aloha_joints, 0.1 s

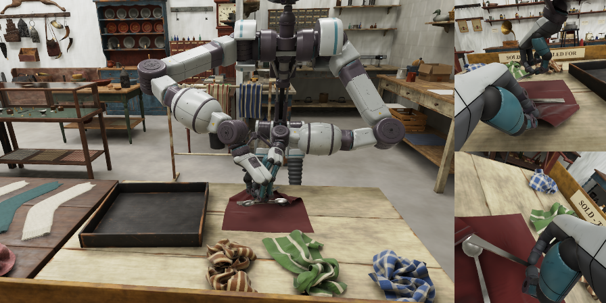R joints 88 48 -101 105 61 -40 23, 651 -111 865, -6 -3 -100, 71 70 -7, 0, tips 24 44 133, 28 67 135, 8 55 81. L joints 51 30 -94 123 -29 -85 120, 476 -98 842, 43 -42 -80, -90 -28 -34, 0, tips 20 -49 154, 30 -63 155, 5 -61 155. Torso joints 534. Base. Camera 1575 -107 1402, -93 -11 -36, -11 99 -2
[0.890, 0.528, -1.638, 2.145, -0.515, -1.475, 2.102, 0.00, 0.020, -0.049, 0.154, 0.030, -0.063, 0.155, 0.005, -0.061, 0.155, 1.544, 0.839, -1.754, 1.827, 1.068, -0.692, 0.403, 0.00, 0.024, 0.044, 0.133, 0.028, 0.067, 0.135, 0.008, 0.055, 0.081, 0.534, 0.000, 0.000, 0.000]

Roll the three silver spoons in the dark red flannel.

[0.890, 0.527, -1.638, 2.145, -0.515, -1.476, 2.101, 0.00, 0.023, -0.063, 0.149, 0.029, -0.052, 0.151, 0.006, -0.056, 0.153, 1.507, 0.843, -1.714, 1.867, 0.923, -0.787, 0.643, 0.00, 0.025, 0.048, 0.131, 0.028, 0.064, 0.134, 0.008, 0.055, 0.081, 0.534, 0.000, 0.000, 0.000]
